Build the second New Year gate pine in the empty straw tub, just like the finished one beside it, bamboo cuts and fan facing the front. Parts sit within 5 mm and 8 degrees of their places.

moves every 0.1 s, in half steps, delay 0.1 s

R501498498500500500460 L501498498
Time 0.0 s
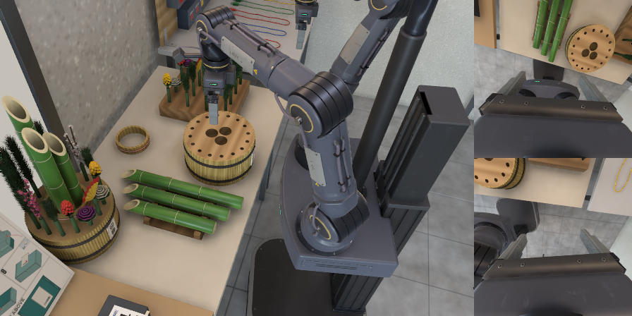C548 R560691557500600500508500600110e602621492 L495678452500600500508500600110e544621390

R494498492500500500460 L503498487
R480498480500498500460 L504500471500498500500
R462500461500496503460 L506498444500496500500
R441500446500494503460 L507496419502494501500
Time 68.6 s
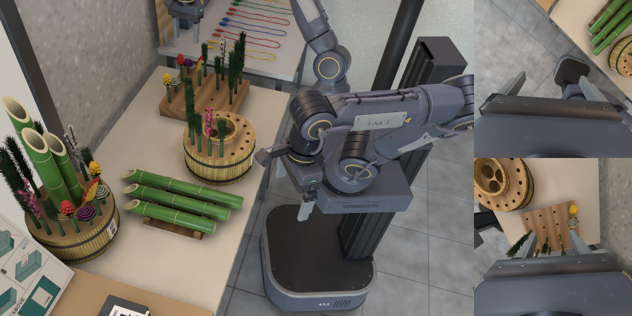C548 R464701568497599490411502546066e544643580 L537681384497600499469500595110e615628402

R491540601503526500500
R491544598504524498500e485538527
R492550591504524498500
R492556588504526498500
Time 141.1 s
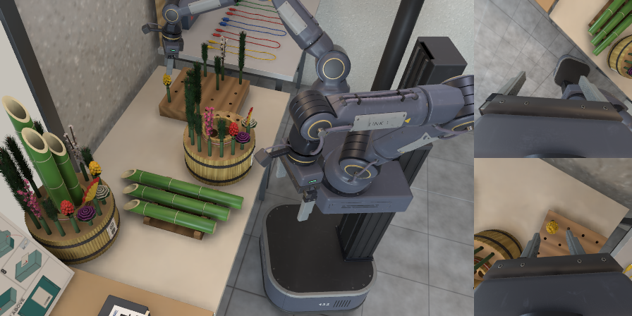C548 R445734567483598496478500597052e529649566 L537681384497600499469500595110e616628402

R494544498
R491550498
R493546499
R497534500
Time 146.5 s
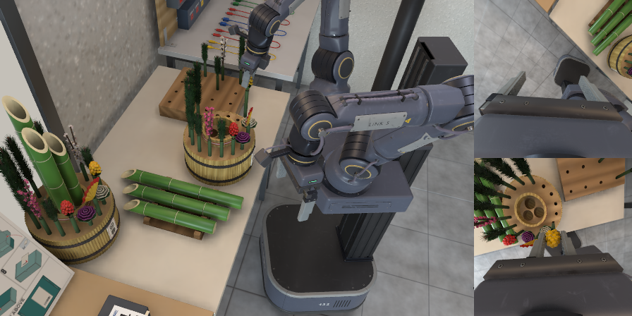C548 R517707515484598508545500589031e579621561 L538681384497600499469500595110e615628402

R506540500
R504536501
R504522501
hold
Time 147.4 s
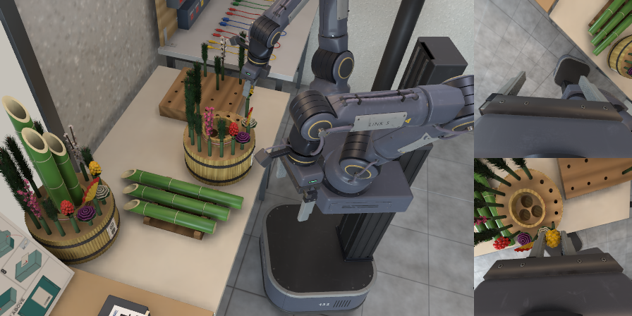C548 R518715515484598508545500589031e576621559 L538681384497600499469500595110e615628402

R502512501
R502510501
R502510501
R502510501
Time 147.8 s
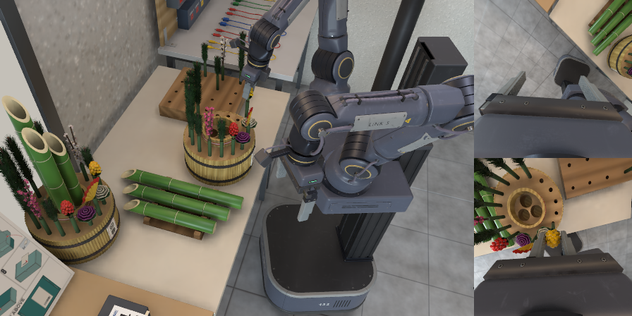C548 R518718515484598508545500589031e575621558 L538681384497600499469500595110e615628402

R502512501
R500510503
R500510503
R500510500
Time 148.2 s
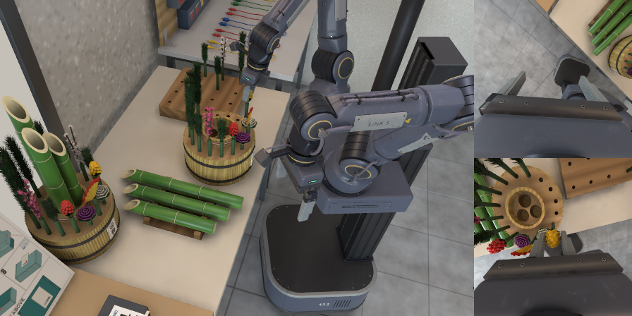C548 R518721515484598508545500589031e573621558 L537681384497600499469500595110e615628402

R500510500
R499510502
R500510503
R500510503
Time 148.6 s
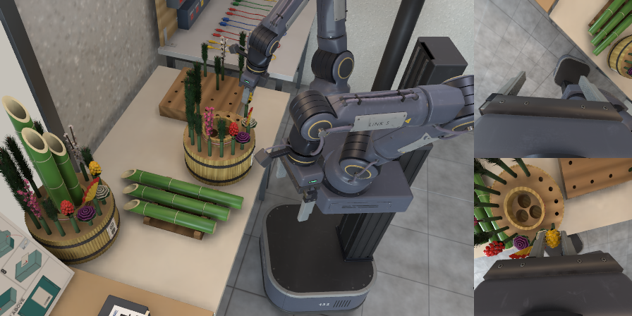C548 R517723515484598508545500589031e572621557 L538681384497600499469500595110e615628402

R500510503
R500510503
R502512501
R502512501
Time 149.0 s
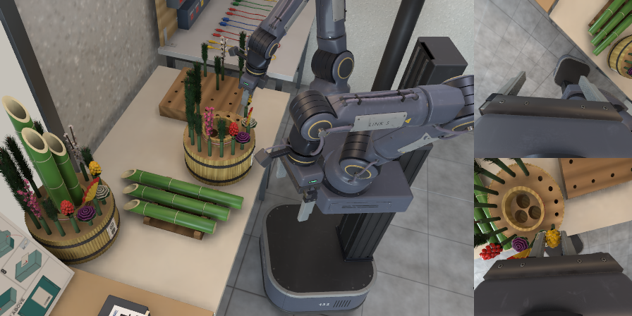C548 R517726515484598508545500589031e570621556 L538681384497600499469500595110e615628402

R499510502
R499508502
hold
hold
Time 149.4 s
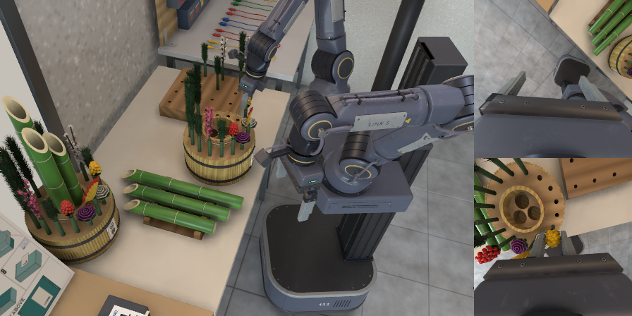C548 R517728515484598508546500589031e569622555 L537681384497600499469500595110e615628402

hold
R502498501500500500510
R502498501500500500509
hold
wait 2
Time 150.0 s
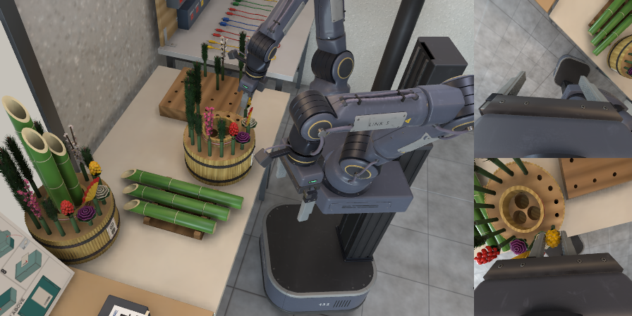C548 R517728515485598508546500589037e569622555 L537681384497600499469500595110e615628402

hold
R503496500
R504486501
R506470500
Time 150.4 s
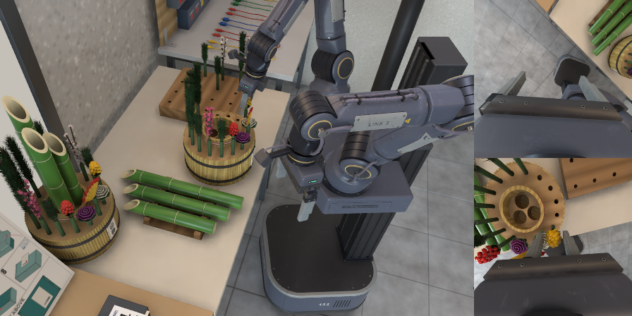C548 R517727515484598508545500589040e569621555 L537681384497600499469500595110e615628402

R510456498
R511444496
R511432496
R512428505500498500513
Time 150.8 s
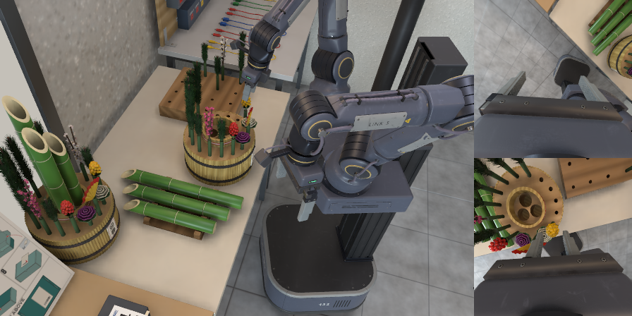C548 R518717515484598508545500589040e574621558 L538681384497600499469500595110e615628402

R509428526502494501500
R504442556502490504500
R501466584502490504500
R501486599502490504500
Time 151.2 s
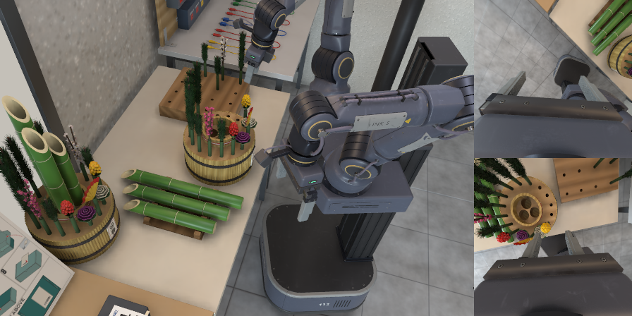C548 R520703523482598508541501591053e585622566 L538681384497600499469500595110e615628402

R500494606502488504500
R498496608502488504500
R498496605502488504500
R500496603502488504500
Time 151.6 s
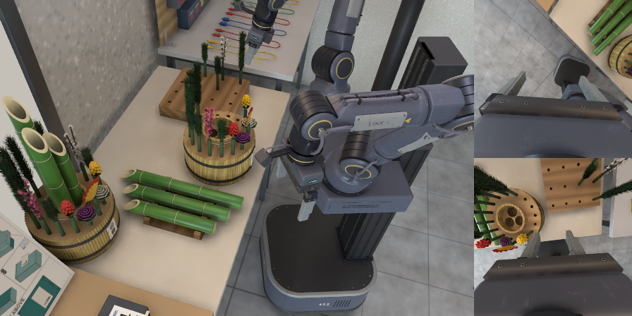C548 R519702548478597506531501595053e603627574 L538681384497600499469500595110e615628402

R500494603503490505500
R498494605503490505500
R497496604503488505500
R498496605502488504500
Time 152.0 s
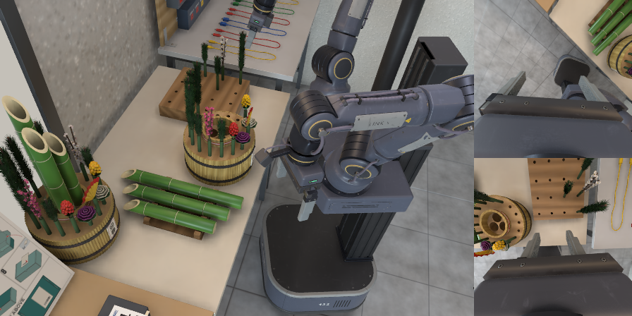C548 R519701568474596505525501597053e609629574 L538681384496600499469500595110e615628402

R498494605502488504500
R497498601505490504500
R496508592505490504500
R495518575502490504500
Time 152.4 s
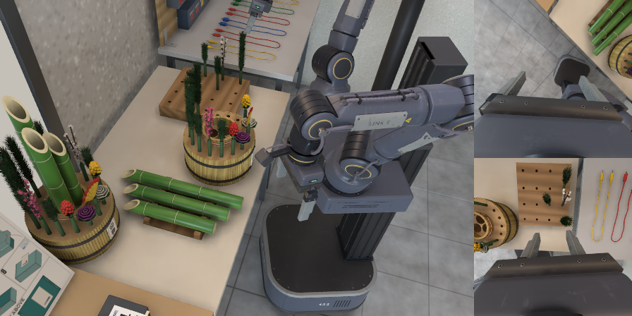C548 R519701590471596504516500599053e611629574 L538681384496600499469500595110e615628402

R494526546e479496503
R495526517502498501500
R497514503
hold
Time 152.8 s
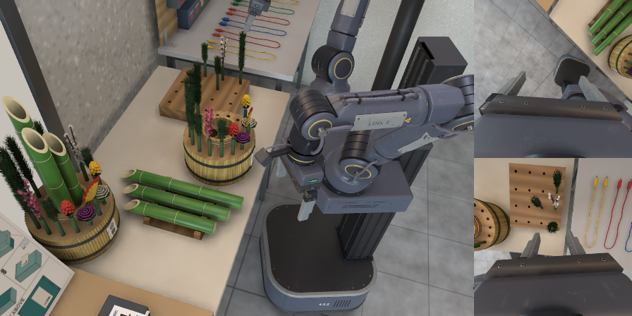C548 R518706599470595503512500599053e607628574 L538681384496600499469500595110e615628402

hold
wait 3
R500500497
hold
hold
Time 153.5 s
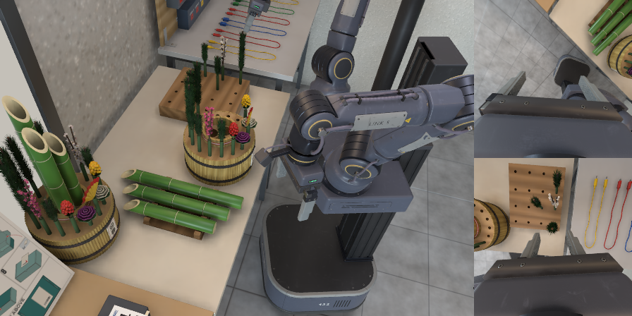C548 R517706598469595504513500599053e607628574 L538681384496600499469500595110e615628402

hold
R497512500
R493528502
R489542501
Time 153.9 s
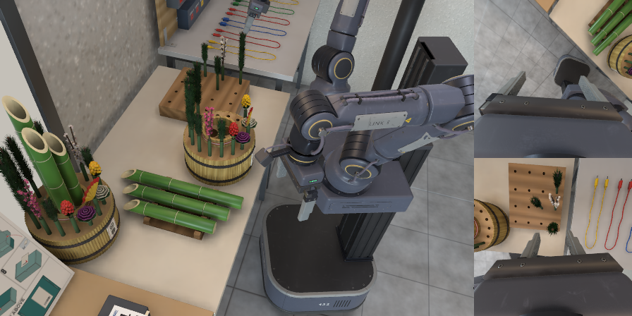C548 R517708598469595504513500599053e606627574 L538681384496600499469500595110e615628402

R486550501
R487544502
R490534502
R494518500
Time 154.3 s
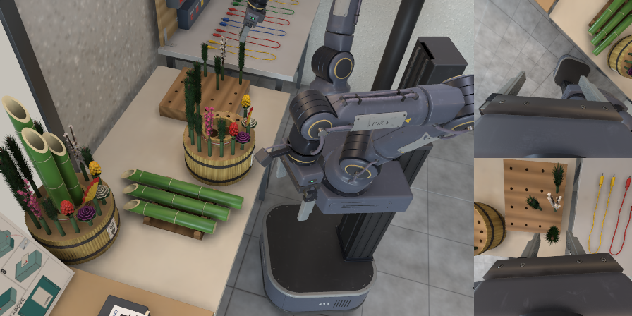C548 R514718599470595504512500599053e596625571 L538681384496600499469500595110e615628402

hold
hold
R502498501500500500474
hold
hold
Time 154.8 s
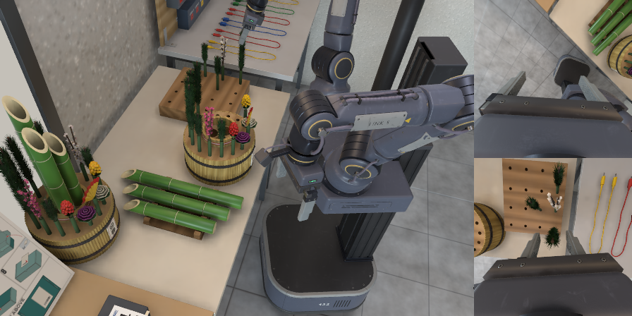C548 R513719599469595504512500599053e593624569 L538681384496600499469500595110e615628402

hold
hold
hold
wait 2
R501486498
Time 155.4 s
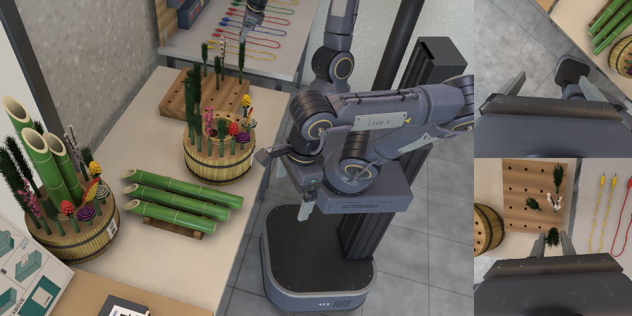C548 R513719599470595504512500599030e593624569 L538681384497600499469500595110e615628402

R501472498
R503454500
R503440500
R500426500
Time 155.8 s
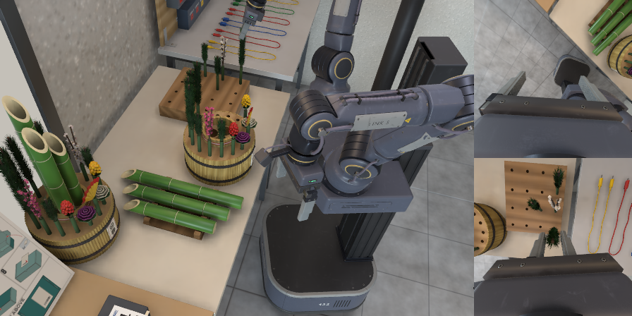C548 R513714599470595504512500599030e597625571 L538681384497600499469500595110e615628402

R498418496500498500500
R491418476500488500500
R481424452500480500500
R470444425500476500500
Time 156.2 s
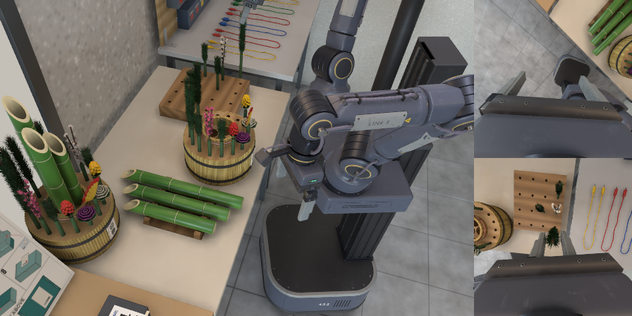C548 R513697597469595503509500600030e604627574 L538681384497600499469500595110e615628402

R461466408500474500500
R458478399500474500500
R460480401499474502500
R459478398499474502500
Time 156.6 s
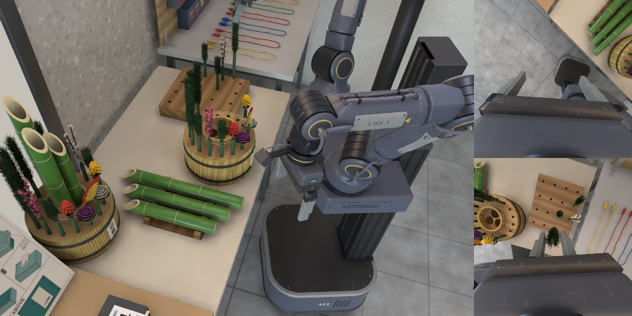C548 R505688579470595498490499600030e600626573 L538681384497600499469500595110e615628402

R462478400500474500500
R461478399500474500500
R459478398499474502500
R460480401499474502500
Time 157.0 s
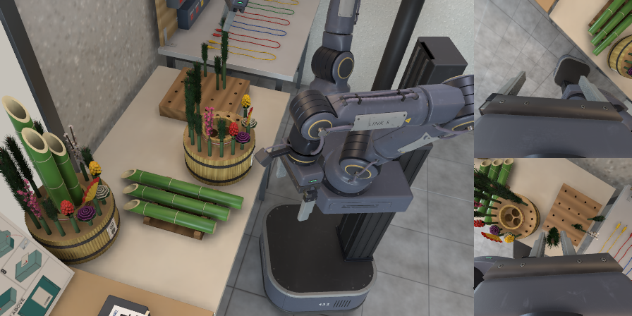C548 R496683556471595492471499596030e591624569 L538681384496600499469500595110e615628402

R461480402500474500500
R463480403498474499500
R467480413499478502500e453492453
R476486436499484502500
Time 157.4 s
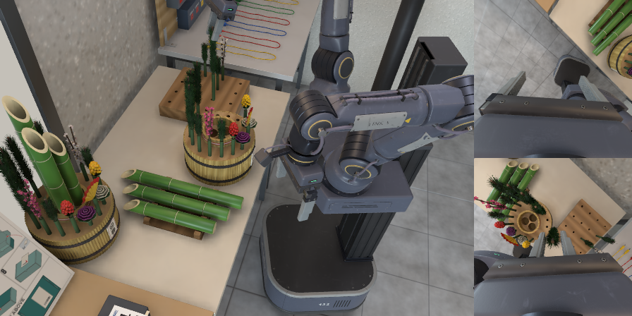C548 R487679535473595486453500588030e579621561 L537681384496600499469500595110e615628402

R486490458499488502500
R495494482
hold
hold
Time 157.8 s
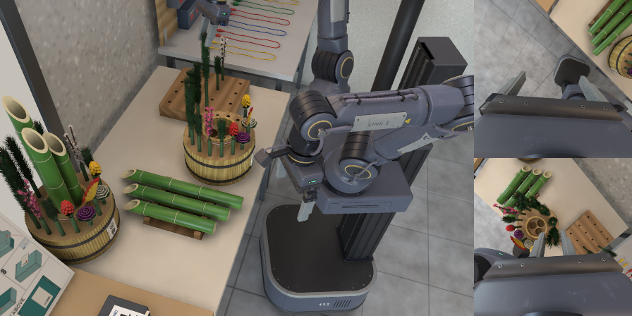C548 R483677524474595483445500583030e573621555 L537681384497600499469500595110e615628402

hold
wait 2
R502498504
hold
hold
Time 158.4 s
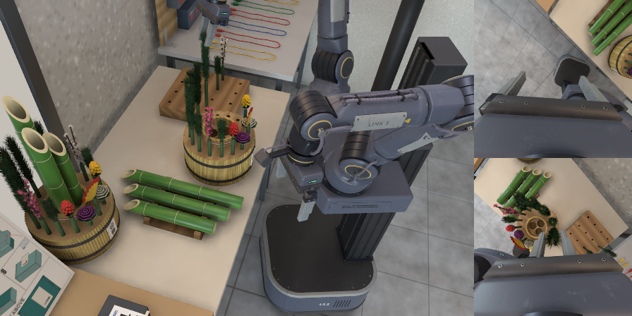C548 R483677525474595483445500584030e574621555 L537681384497600499469500595110e615628402

hold
R503512503
R503526503
R505540504
R503548503
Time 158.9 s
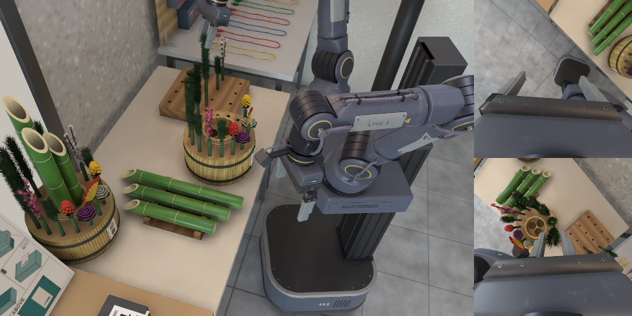C548 R483680525474595483445500584030e574621555 L537681384497600499469500595110e615628402

R503550503
R503548500
R504546498
R505546494
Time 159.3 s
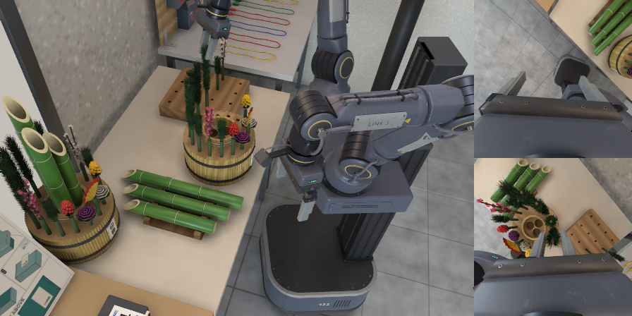C548 R483691525474595483445500584030e573621555 L537681384497600499469500595110e615628402

R505540494
R504532495
R503516497
hold
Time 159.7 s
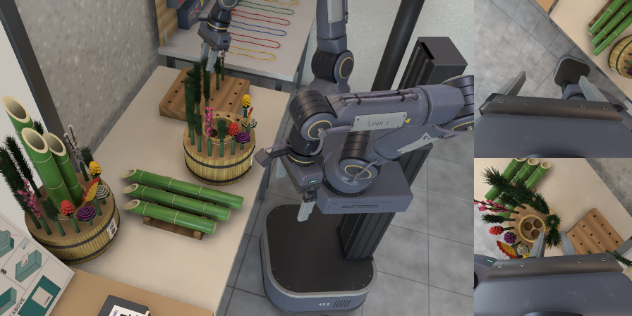C548 R483699524473595484445499584030e571621554 L537681384497600499469500595110e615628402

hold
R502498501500500500500
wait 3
R502498501500500500510
hold
R503498503500500500518
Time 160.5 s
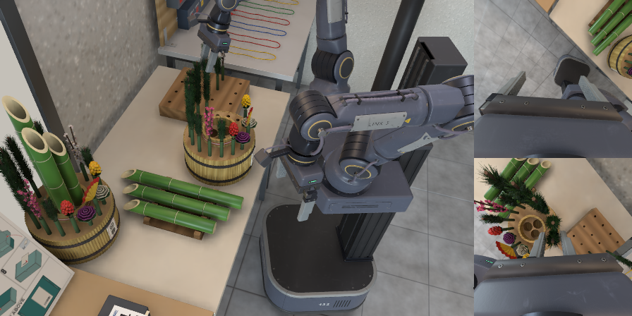C548 R483700524474595484445499584030e571621554 L537681384497600499469500595110e615628402

hold
hold
R503500500
R503496500
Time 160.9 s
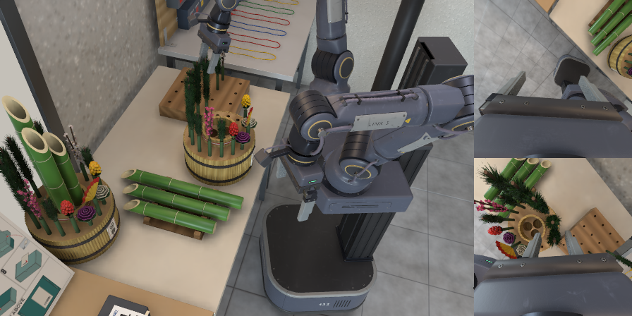C548 R483700524474595484445499584048e571621554 L537681384497600499469500595110e615628402

R507486501
R512472505498500499500
R515458508
R516446509
